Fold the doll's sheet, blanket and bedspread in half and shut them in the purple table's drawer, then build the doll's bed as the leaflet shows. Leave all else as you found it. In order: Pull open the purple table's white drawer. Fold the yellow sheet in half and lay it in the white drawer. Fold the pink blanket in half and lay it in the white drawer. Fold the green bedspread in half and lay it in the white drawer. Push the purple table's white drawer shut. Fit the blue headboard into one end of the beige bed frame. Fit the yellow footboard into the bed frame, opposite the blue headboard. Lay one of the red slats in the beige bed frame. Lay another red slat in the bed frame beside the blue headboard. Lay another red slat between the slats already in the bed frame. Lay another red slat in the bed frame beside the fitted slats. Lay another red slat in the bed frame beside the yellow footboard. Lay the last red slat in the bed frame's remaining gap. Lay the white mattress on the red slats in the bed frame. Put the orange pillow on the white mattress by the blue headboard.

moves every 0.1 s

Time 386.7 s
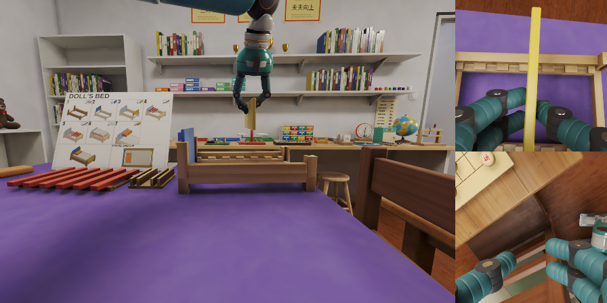C508 R604492246505600507445509417025t500478645i512521646m488521647e626441173 L521486387496588547600503503002t500510645i512491646m488491646e452435336 E534509

L531509502
L532510502
L531511503500500500500
L531513503500499500500
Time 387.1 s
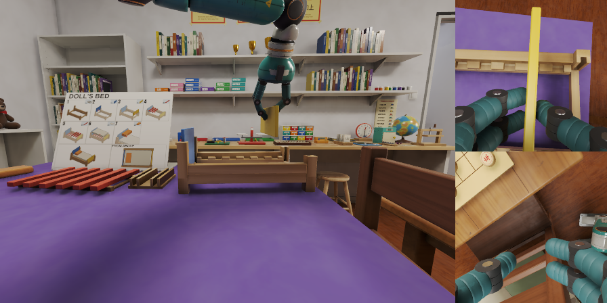C508 R604492246505600507445509417025t500478645i512521646m488521647e626441173 L535491388495588547600503504002t500510645i512491646m488491646e467438336 E534509

L530513502
L529513501
L526513501
L523512500
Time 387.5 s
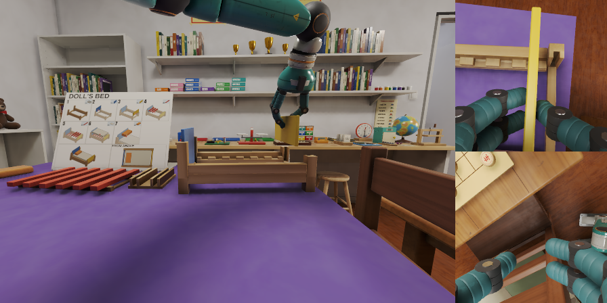C508 R604492246505600507445509417025t500478645i512521646m488521647e626441173 L547497389495588547600503505002t500510645i512491646m488491646e480442335 E534509

L519510500t500476486m500522489
L515507500
L510504499
L505503499
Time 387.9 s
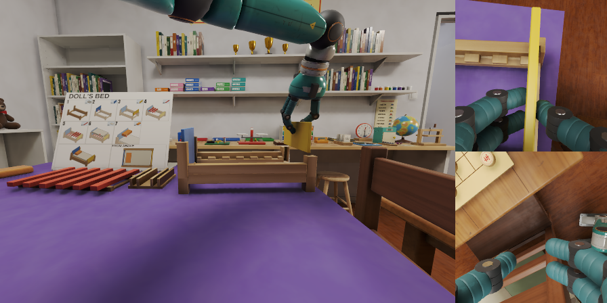C508 R604492246505600507445509417025t500478645i512521646m488521647e626441173 L554500389495588547600503505002t500510645i512491646m488491646e487446333 E534509

L502502500
hold
hold
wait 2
L500500500500500501500
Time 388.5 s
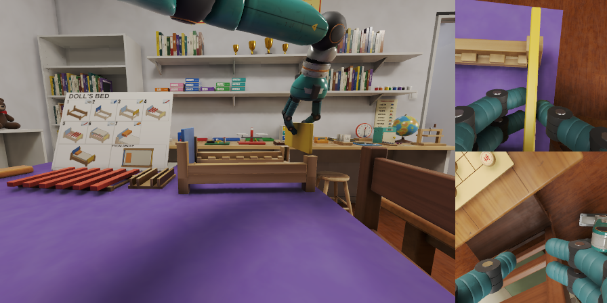C508 R604492246505600507445509417025t500478645i512521646m488521647e626441173 L554501389495588547600503505002t500510645i512491646m488491646e488446333 E534509

hold
L500502501499500501500
L500503501
L500504500
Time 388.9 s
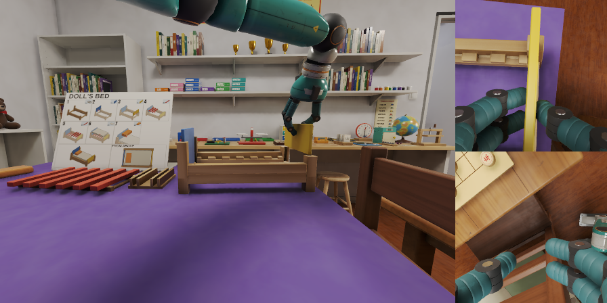C508 R604492246505600507445509417025t500478645i512521646m488521647e626441173 L554502389494588547600505505002t500510645i512491646m488491646e489447332 E534509

L500504500
L500505500
L500505500
L500499500
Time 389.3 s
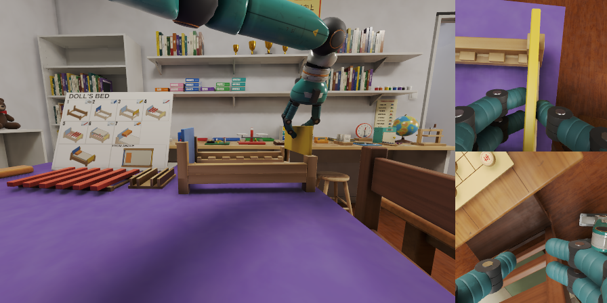C508 R604492246505600507445509417025t500478645i512521646m488521647e626441173 L554503390494588547600504505002t500510645i512491646m488491646e489448333 E534509

hold
hold
L500500500
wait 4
L500501500
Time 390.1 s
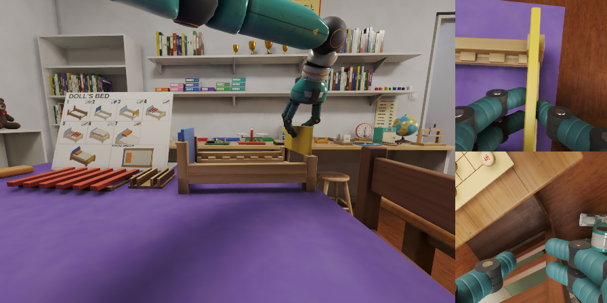C508 R604492246505600507445509417025t500478645i512521646m488521647e626441173 L554503389494588547600505505002t500510645i512491646m488491646e489447333 E534509

L500502500
L500504500
L500505500
L500506500
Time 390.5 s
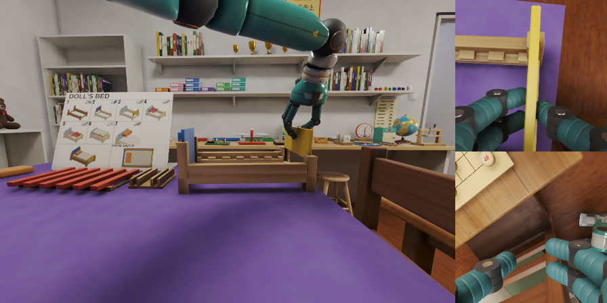C508 R604492246505600507445509417025t500478645i512521646m488521647e626441173 L554504389494588547600505505002t500510645i512491646m488491647e489448333 E534509

L500507501
L500500500
L500496500
hold
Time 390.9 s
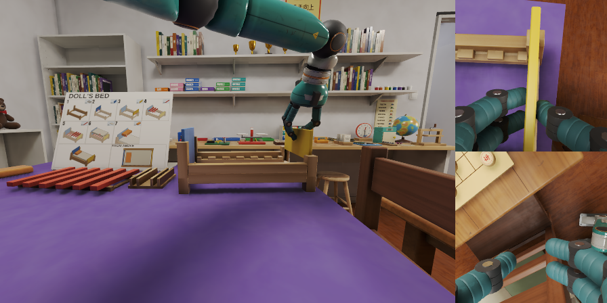C508 R604492246505600507445509417025t500478645i512521646m488521647e626441173 L554504389494588547600505505002t500510645i512491646m488491647e489448333 E534509

hold
hold
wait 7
L500500500
L500501500
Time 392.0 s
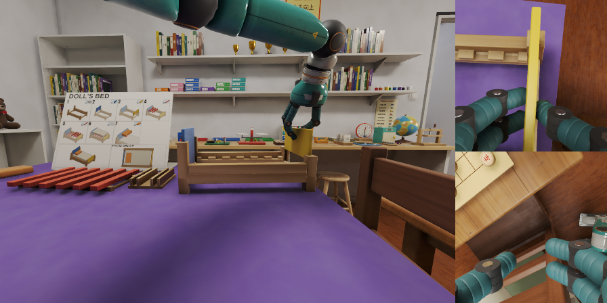C508 R604492246505600507445509417025t500478645i512521646m488521647e626441173 L554504389494588547600504505002t500510645i512491646m488491647e489448333 E534509

L500502500
L500504500
L500505500
L500505500
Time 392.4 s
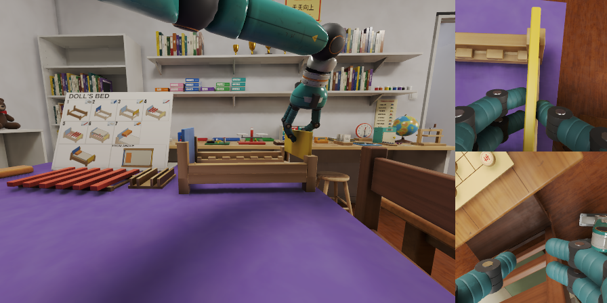C508 R604492246505600507445509417025t500478645i512521646m488521647e626441173 L554506389494588547600505505002t500510645i512491646m488491647e489449333 E534509

L500505500
L500505500
L500505500
L500505500
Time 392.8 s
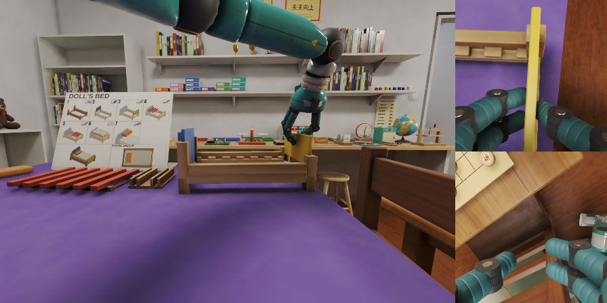C508 R604492246505600507445509417025t500478645i512521646m488521647e626441173 L554508389494588547600504505002t500510645i512491646m488491647e489450333 E534509

L500505500
L500505500
L500505500
L500506499
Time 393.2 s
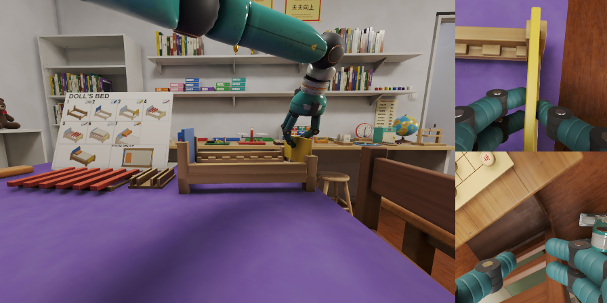C508 R604492246505600507445509417025t500478645i512521646m488521647e626441173 L554511390494588547600504505002t500510645i512491646m488491647e489451333 E534509

L500506499
L500505500
L500505500
L500505500
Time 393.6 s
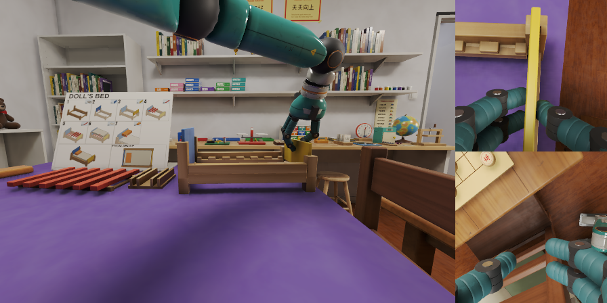C508 R604492246505600507445509417025t500478645i512521646m488521647e626441173 L554513389494588547600504505002t500510645i512491646m488491647e489452334 E534509

L500505500
L500505500
L500505500
L500505500
L500506500
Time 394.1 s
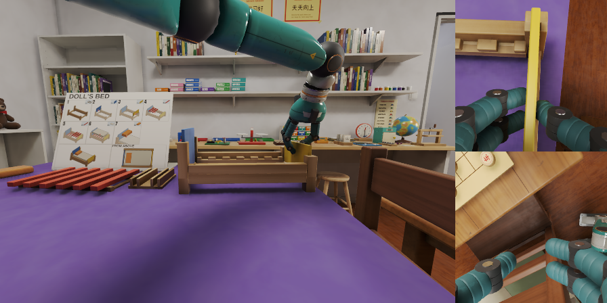C508 R604492246505600507445509417025t500478645i512521646m488521647e626441173 L554515390494588547600504505001t500510645i512491646m488491646e489453334 E534509

L500500500
hold
hold
Lt500477487i500521489m500522488
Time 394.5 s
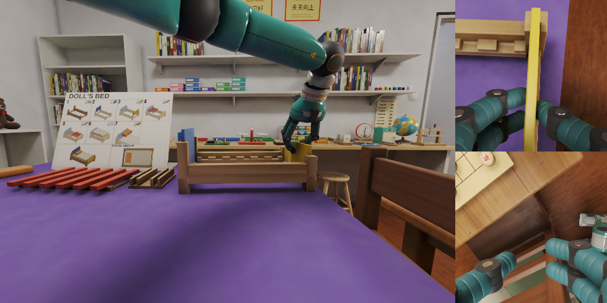C508 R604492246505600507445509417025t500478645i512521646m488521647e626441173 L554514389494588547600505505001t500510645i512491646m488491647e489453334 E534509

hold
hold
L500501500
L500502500
L500503500
hold
L500504500
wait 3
L500503500t500488494i500511495m500512495
L500502500t500501500i500501500m500501500
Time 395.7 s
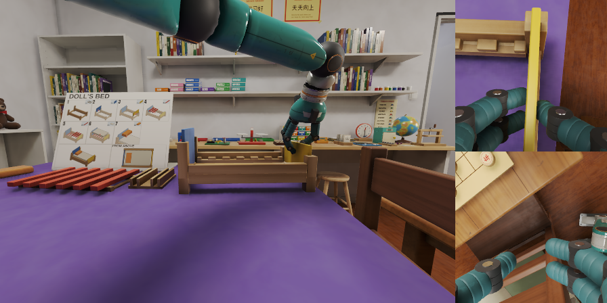C508 R604492246505600507445509417025t500478645i512521646m488521647e626441173 L554515390494588547600504505002t500511645i512491646m488491646e489453334 E534509

Lt500501500i500499500m500499500
Lt500502500i500497500m500497500
Lt500503500i500496500m500496500
Lt500508500i500491500m500490500
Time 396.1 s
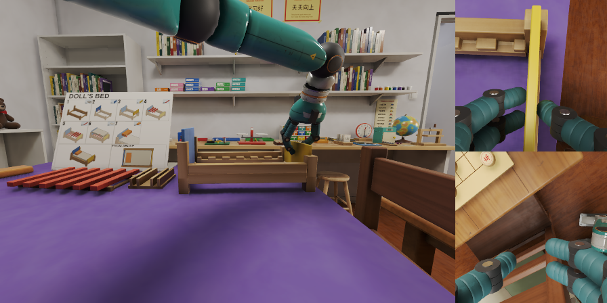C508 R604492246505600507445509417025t500478645i512521646m488521647e626441173 L554515389494588547600505505009t500514645i512488646m488488647e489453334 E534509

Lt500510500i500491500m500490500
Lt500507500
hold
hold
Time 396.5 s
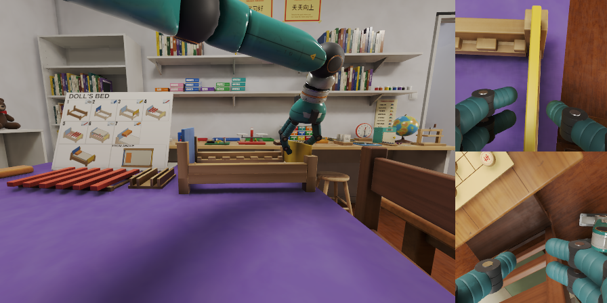C508 R604492246505600507445509417025t500478645i512521646m488521647e626441173 L554515389494588547600504505025t500522645i512480646m488479647e489453334 E534509

L500496500
L500491500
L500483499
L499477499
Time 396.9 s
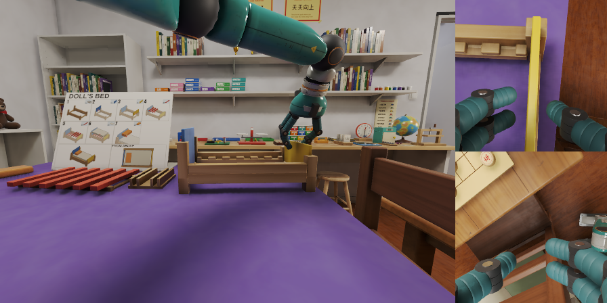C508 R604492246505600507445509417025t500478645i512521646m488521647e626441173 L554510389494588547600504505026t500522645i512479646m488479647e489451334 E534509

L498473498
L494471497499500500500
L483471496497501499500
L471474495495501498500
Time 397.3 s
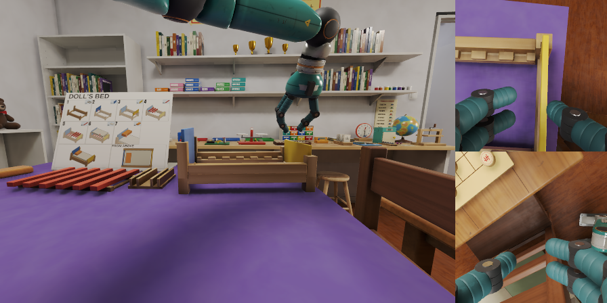C508 R604492246505600507445509417025t500478645i512521646m488521647e626441173 L549498388495589544600503504026t500522645i512479646m488479647e484445334 E534509

L459477495493501497500
L452481496492502497500
L451486496492502498500
L453491496493502499500
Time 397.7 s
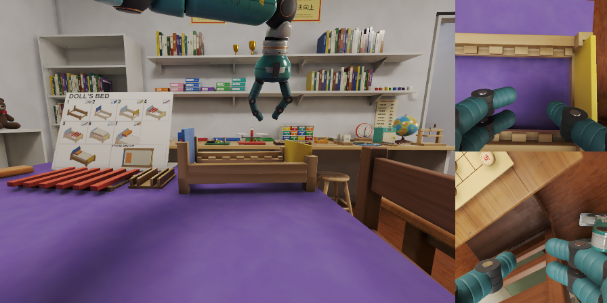C508 R604492246505600507445509417025t500478645i512521646m488521647e626441173 L532491386500593536600500501026t500522645i512479646m488479647e462440337 E534509

L456493497493502500500
L456494497494502501500
L456496497494502501500
L455496498494501500500e463498494
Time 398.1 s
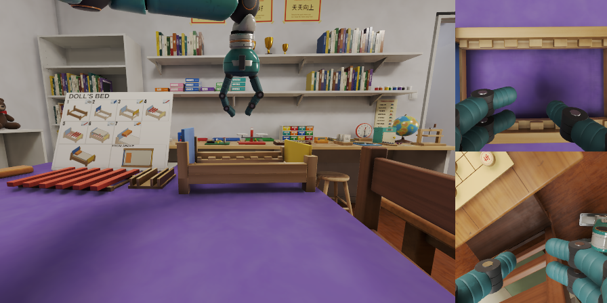C508 R604492246505600507445509417025t500478645i512521646m488521647e626441173 L511488384501596527600500498026t500522645i512479646m488479647e445439337 E534509

L455496498494501500500e464498492
L454496498494502501500
L455498499495502501500
L455499499495501500500
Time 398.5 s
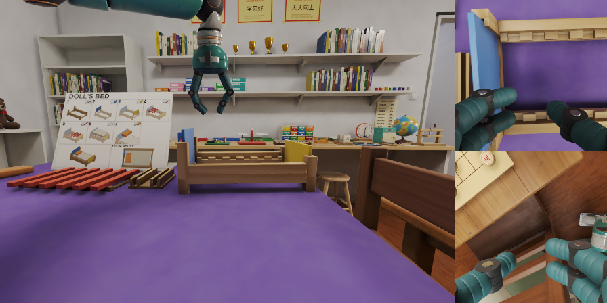C508 R604492246505600507445509417025t500478645i512521646m488521647e626441173 L493487383501598520600500496026t500522645i512479646m488479647e429439333 E534509

L455499498495501500500
L455499497495502501500
L455500497494502501500
L454502497494502500500
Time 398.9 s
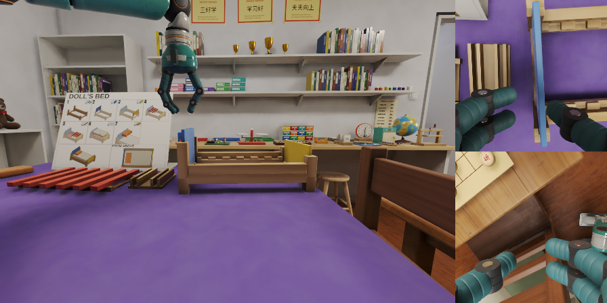C508 R604492246505600507445509417025t500478645i512521646m488521647e626441173 L471487382501599512600500493026t500522645i512479646m488479647e416441327 E534509

L452506496494502500500
L451509496494502501500
L453511496494502501500
L456513496495502501500
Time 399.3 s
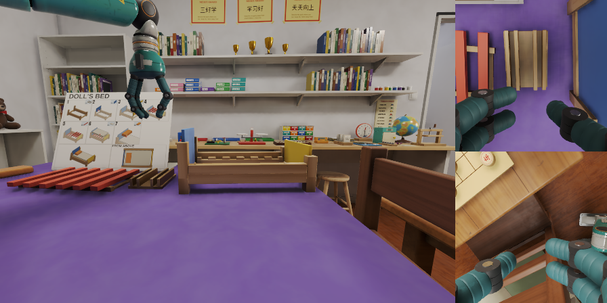C508 R604492246505600507445509417025t500478645i512521646m488521647e626441173 L451491380501600503599500490026t500522645i512479646m488479647e406444320 E534509

L460516496496501501500
L465518496497501501500
L471522497
L476526498
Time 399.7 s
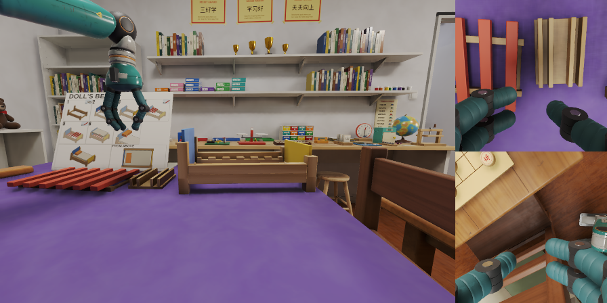C508 R604492246505600507445509417025t500478645i512521646m488521647e626441173 L438498378500600500599500488026t500522645i512479646m488479647e399446315 E534509

L481532499
L485536499
L489534499
L492528500
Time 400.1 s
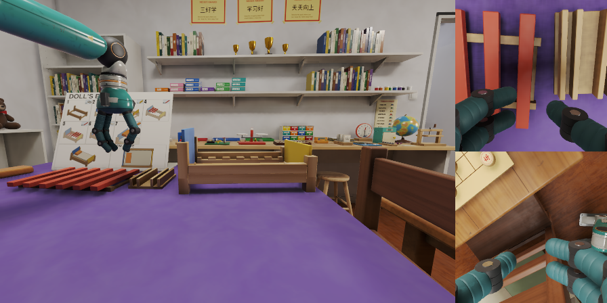C508 R604492246505600507445509417025t500478645i512521646m488521647e626441173 L431514378500600500599500488026t500522645i512479646m488479647e396447312 E534509

L496520500
L498512500
L499505500
hold
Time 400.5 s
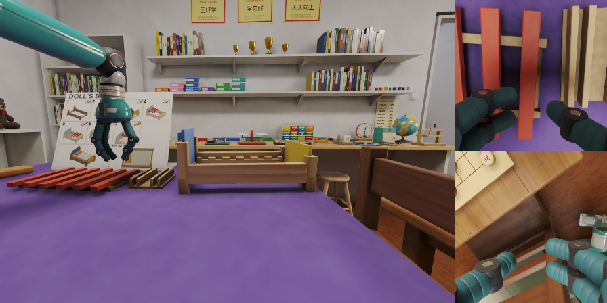C508 R604492246505600507445509417025t500478645i512521646m488521647e626441173 L430518378500600500599500488026t500522645i512479646m488479647e396447312 E534509

L500500500
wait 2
L500503501t500499500i500501500m500502500
L499506502t500493498i500506498m500506498
L499510502t500497499i500502499m500503499
L499512503t500491497i500507498m500507498
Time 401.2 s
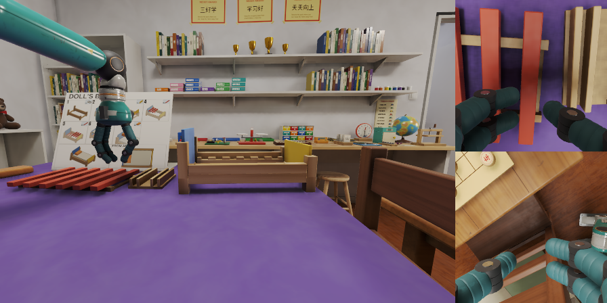C508 R604492246505600507445509417025t500478645i512521646m488521647e626441173 L429521378500600500599500488018t500518644i512483645m488483646e396448313 E534509

L498513502t500503501i500498501m500498501
L498513502500500499500
L499513501t500505502
L500513501i500498501
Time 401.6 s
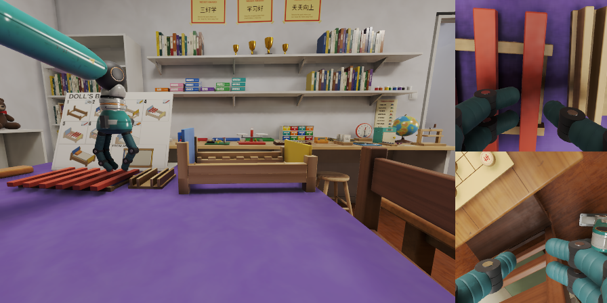C508 R604492246505600507445509417025t500478645i512521646m488521647e626441173 L429527379501600500599499488021t500520645i512482646m488481646e397448314 E534509

L500514500
L500513500
L500511500
L500508500
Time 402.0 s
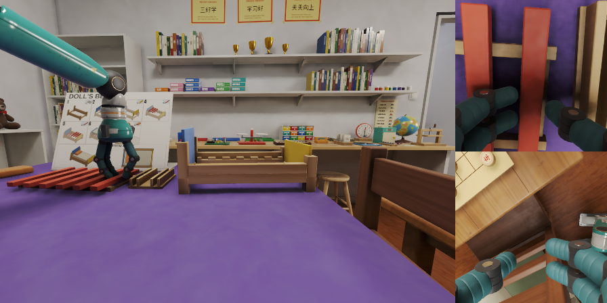C508 R604492246505600507445509417025t500478645i512521646m488521647e626441173 L429532379500600500599499488023t500521645i512481647m488481646e398449315 E534509

L500504500
hold
hold
Lt500496500i500505500m500505500
hold
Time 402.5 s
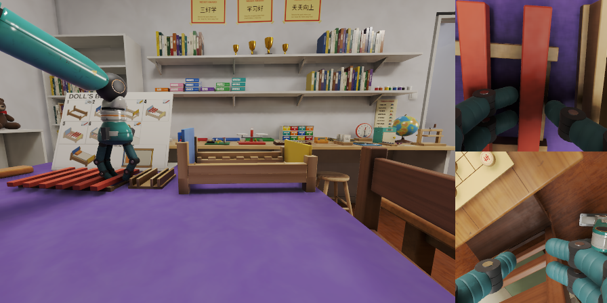C508 R604492246505600507445509417025t500478645i512521646m488521647e626441173 L429533379501600500599499488022t500520645i512481647m488481646e398449316 E534509

Lt500496500i500505500
Lt500501500i500501500m500501500
Lt500493498i500505498m500505498
Lt500486494i500511496m500511496
Lt500480491i500514494m500514494
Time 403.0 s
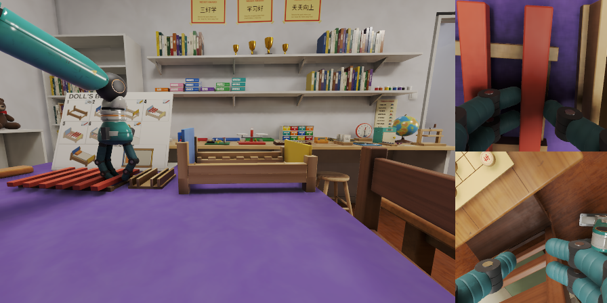C508 R604492246505600507445509417025t500478645i512521646m488521647e626441173 L429533379501600500599499488016t500518645i512484647m488484647e398449315 E534509

Li500514494m500514494
Li500515494m500515494
hold
hold
L500497500
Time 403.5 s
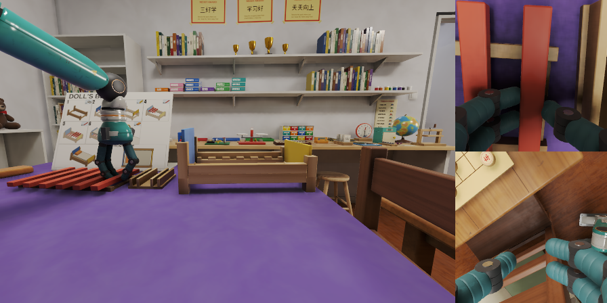C508 R604492246505600507445509417025t500478645i512521646m488521647e626441173 L429533379501600500599499488014t500516645i512485646m488485646e398449315 E534509

L500492500
L501485500
L501479501
L503473501
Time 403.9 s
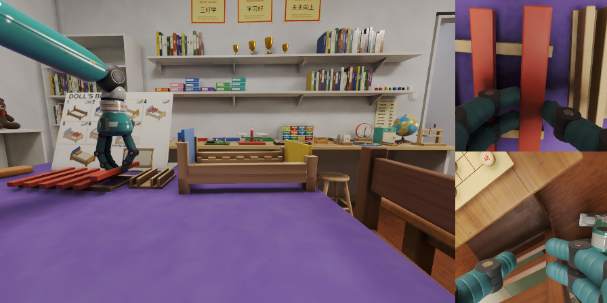C508 R604492246505600507445509417025t500478645i512521646m488521647e626441173 L429526379501600500599499488014t500516645i512485646m488485646e397448314 E534509

L506468502
L511465502500499500500
L517464503
L523465504500499501500
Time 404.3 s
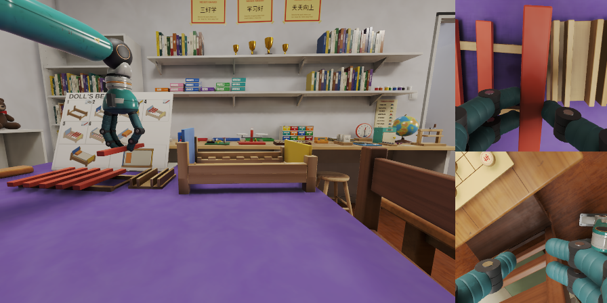C508 R604492246505600507445509417025t500478645i512521646m488521647e626441173 L435511380501600500599499489014t500516645i512485646m488485646e398447314 E534509

L526468504500498501500
L528473504
L528477503500498500500
L530481503
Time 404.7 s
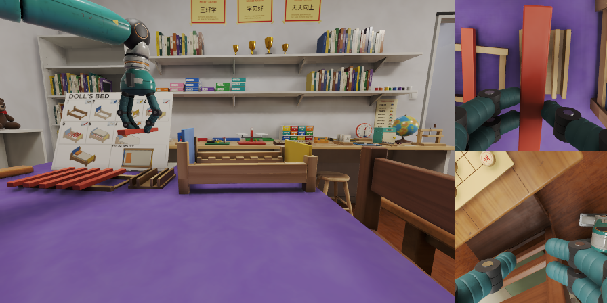C508 R604492246505600507445509417025t500478645i512521646m488521647e626441173 L447499382500600500600500492014t500516644i512485646m488485646e403446319 E534509

L532483503499498500500
L535485503e522495515
L537486503500498500500e524493515
L539487504
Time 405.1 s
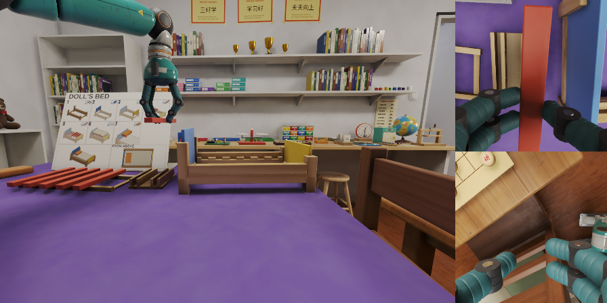C508 R604492246505600507445509417025t500478645i512521646m488521647e626441173 L462493383500600500600500495014t500516644i512485646m488485646e412445326 E534509

L539491504500498500500
L540494503500498500500
L539497503500498500500
L540501503501498500500
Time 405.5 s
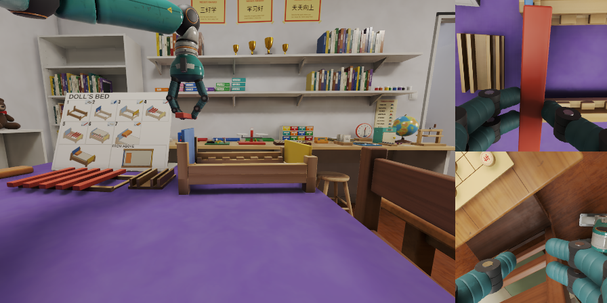C508 R604492246505600507445509417025t500478645i512521646m488521647e626441173 L479491385500600500600500498014t500516644i512485646m488485646e425444332 E534509

L542504504501498500500
L544507504500497500500e537498511
L544510503500497499500
L540512503500497499500
